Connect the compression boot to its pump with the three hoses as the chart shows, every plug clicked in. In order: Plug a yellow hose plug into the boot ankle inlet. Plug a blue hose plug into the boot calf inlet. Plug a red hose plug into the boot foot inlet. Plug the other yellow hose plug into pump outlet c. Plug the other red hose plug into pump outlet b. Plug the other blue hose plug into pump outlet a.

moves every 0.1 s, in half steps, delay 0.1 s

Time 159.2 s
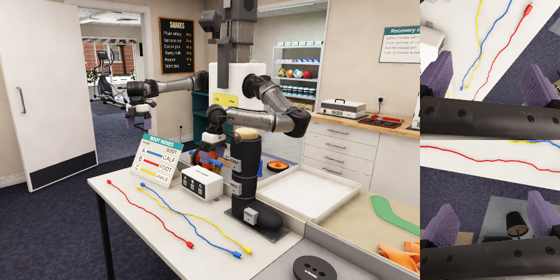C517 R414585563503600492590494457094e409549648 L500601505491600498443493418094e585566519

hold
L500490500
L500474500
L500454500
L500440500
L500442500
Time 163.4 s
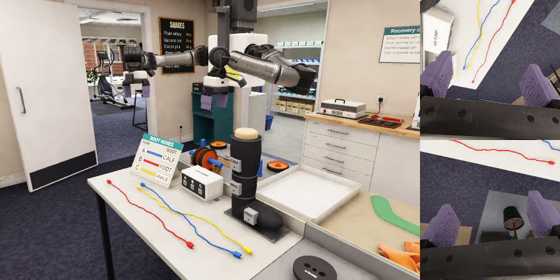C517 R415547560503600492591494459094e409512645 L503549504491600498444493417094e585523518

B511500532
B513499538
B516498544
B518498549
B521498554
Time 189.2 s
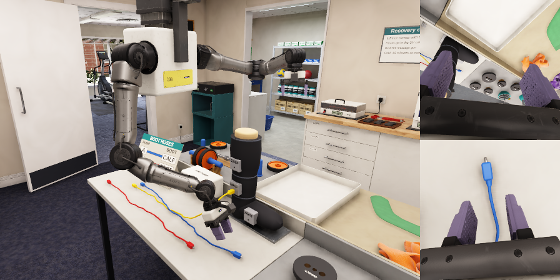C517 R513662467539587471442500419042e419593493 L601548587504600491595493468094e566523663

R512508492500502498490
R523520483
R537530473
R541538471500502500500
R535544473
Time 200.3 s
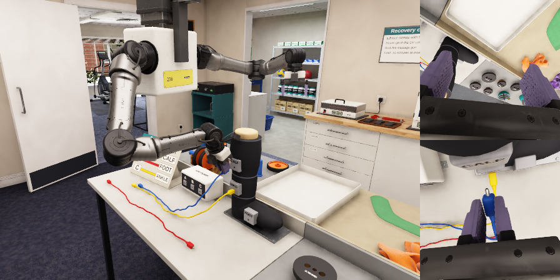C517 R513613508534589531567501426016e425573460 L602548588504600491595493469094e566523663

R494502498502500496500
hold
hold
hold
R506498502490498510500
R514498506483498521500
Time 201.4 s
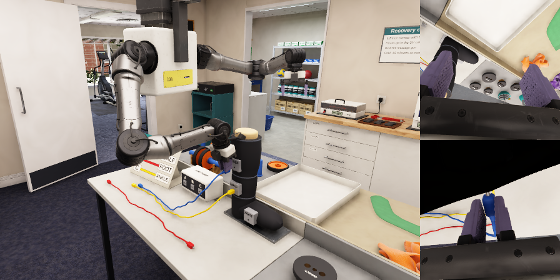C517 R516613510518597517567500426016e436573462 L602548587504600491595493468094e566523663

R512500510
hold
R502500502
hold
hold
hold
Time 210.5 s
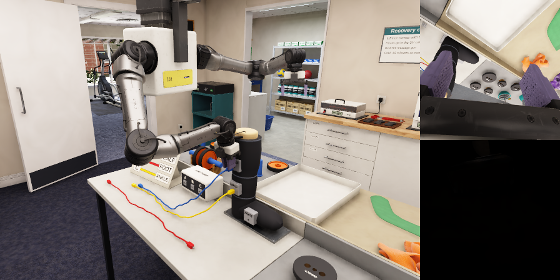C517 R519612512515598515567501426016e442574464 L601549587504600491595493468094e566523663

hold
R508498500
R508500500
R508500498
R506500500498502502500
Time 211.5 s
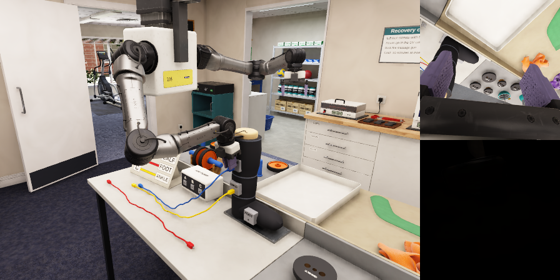C517 R520611511519597512566497425016e441574464 L601549587504600491595493468094e566523663

R500504508
R500506508
R500508508
R500506508498498502500
R500502506500498506500
R500500506502498508500
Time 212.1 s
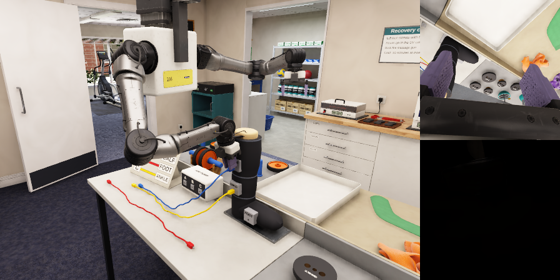C517 R520612511519597513567497425016e441574464 L601549587504600491595493468094e566523663

R502500504502500506500
R504500504502500506500
R504502504500500504500
R506504502
R506508500
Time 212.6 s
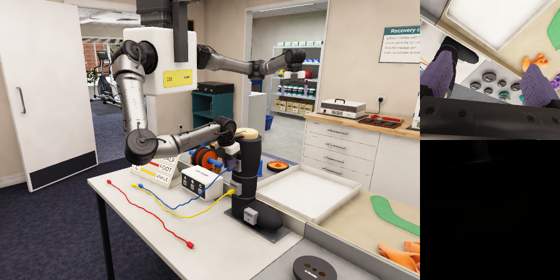C517 R519612512516597516568501426016e442574464 L601549587504600491595493468094e566523663

R504504502
R502500504496502502500
R502498504494500500500
R504498504494500498500
hold
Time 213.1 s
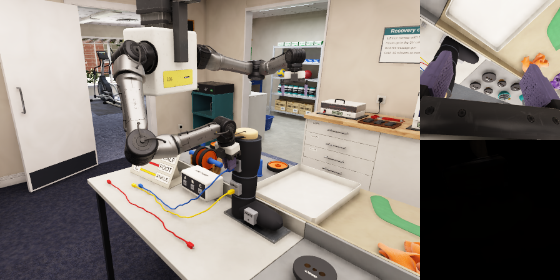C517 R520612511517598515567500426016e441574464 L601549587504600491595493468094e566523663

R502502506
R502504508
R500508508498498502500
R500510508
R500504506498498504500
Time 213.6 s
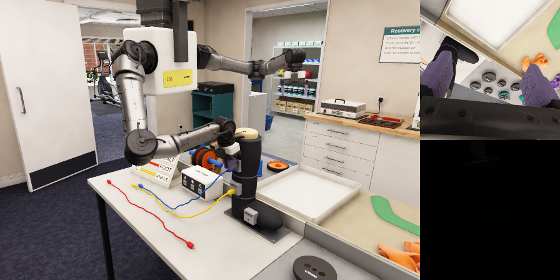C517 R520612511518597514567498425016e441574464 L601549587504600491595493468094e566523663

R500500504498500506500
R502498506500500506500
R504498506502500504500
R504500504
hold
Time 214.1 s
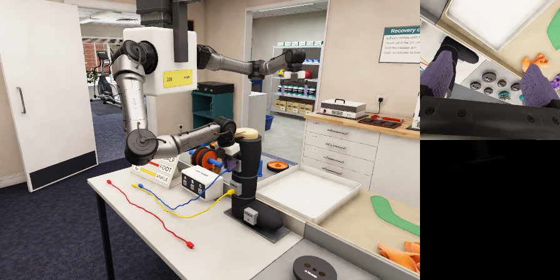C517 R519612512516597515567501426016e441574464 L601549587504600491595493468094e566523663

R504504504
R504506504
R502508504
R502504504
R502500504496500504500
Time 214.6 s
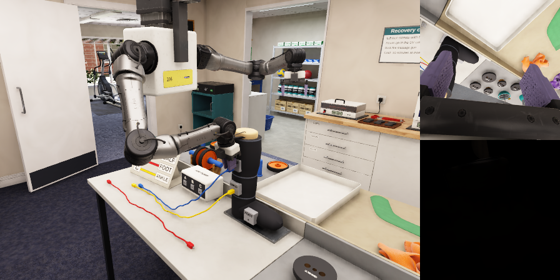C517 R519612512517597517567501426016e441574464 L601549587504600491595493468094e566523663

R502498504
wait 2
R504500506
R502502506
R500504508
R498506510
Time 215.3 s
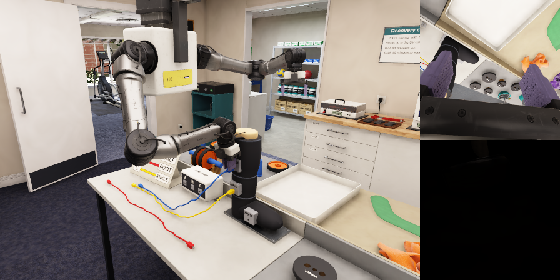C517 R519613512516597516567501426016e441574464 L601549587504600491595493468094e566523663

R498508510
R496508510
hold
R500500506500498504500
R502498506502498506500
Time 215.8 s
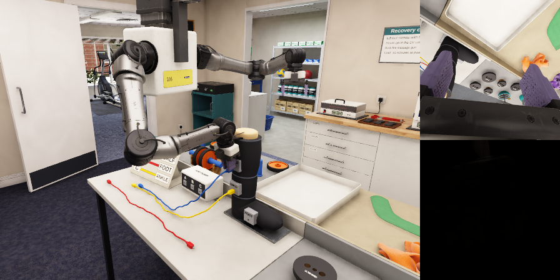C517 R519613512516597516567501425016e441575465 L601549587504600491595493468094e566523663

R504498506502498506500
R504498504502500506500
hold
hold
hold
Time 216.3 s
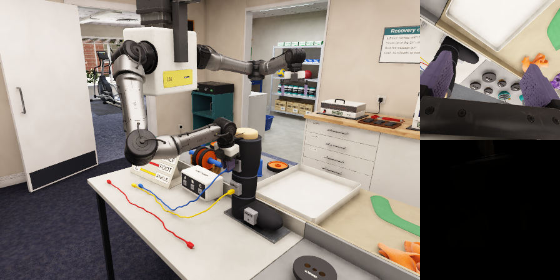C517 R518613513513597519567506426016e441574464 L601549587504600491595493468094e566523663

R506496502
hold
R506494502
R506492502
R506490502
R506488504
R508488502
R508490502
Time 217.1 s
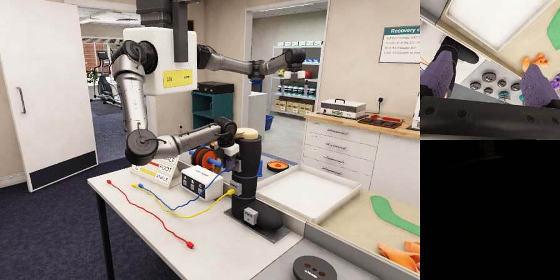C517 R518612513512598518567506426016e442574464 L601549587504600491595493468094e566523663

R508490502
R508490500
R508490500
R508490500
R508492500500500500500
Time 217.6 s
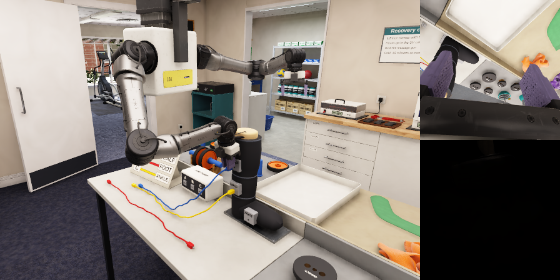C517 R518612513512598518567506426016e442574464 L601549587504600491595493468094e566523663

R510494498
R510496498
hold
R508496500498502500500
R506496500496502498500
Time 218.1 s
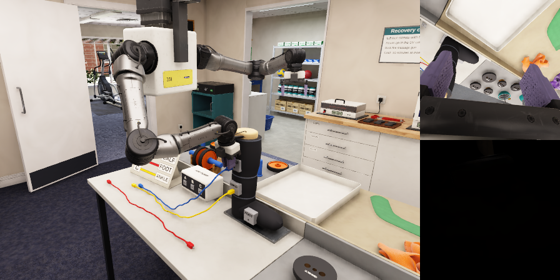C517 R519611512513597519568505427016e442574464 L601549587504600491595493468094e566523663

R506496500494502496500
R504496502494500496500
R504498504496500496500
R504498504
R504498504
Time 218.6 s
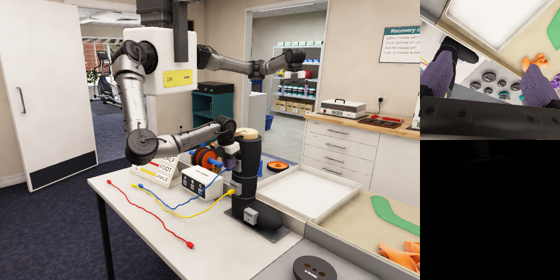C517 R519611512516598515567501426016e442574464 L601549587504600491595493468094e566523663

hold
hold
R490500488
R473502473498500500500
R465514457498510500500
R464526449500520500500
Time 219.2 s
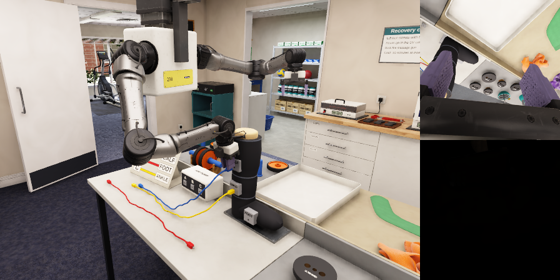C517 R517611510516598514567500426016e439573462 L602548588504600491595493468094e566523663

R470536447500530500500
R476542445498534500500
R482546449498536500500
R486550450500538498500
R492554452500538498500
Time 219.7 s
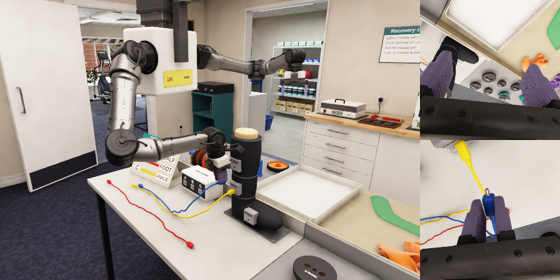C517 R510621496519598509546500411016e426573460 L601548588504600491595493468094e566523663

R498556454500538500500
R509558458498538500500
R513560462498536500500
R515560465500536498500
R519558467500538498500
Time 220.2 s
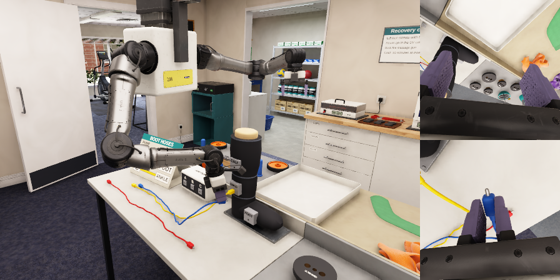C517 R510636484521598502513499401016e422577464 L601548588504600491595493468094e566523663

R519560467500538500500
R523560469500536500500
R523560469498536500500
R523560469498536498500
R523564469498534498500
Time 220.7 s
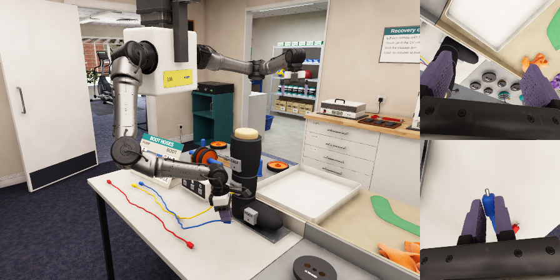C517 R515652476521598495480499402016e428583472 L601548587504600491595493468094e566523663

R523566469500530500500
R519570477500518500500
R513568484
R506554492
R504534496500500500518
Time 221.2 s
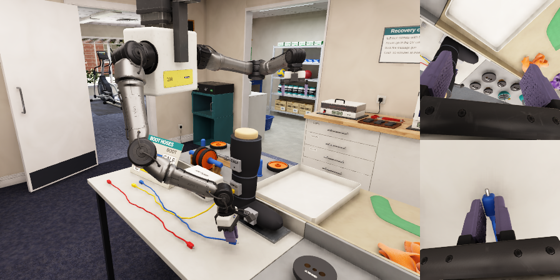C517 R520670469520597490460499408016e439586481 L601548588504600492595493468094e566523663

R500516500
hold
R500500500
hold
hold
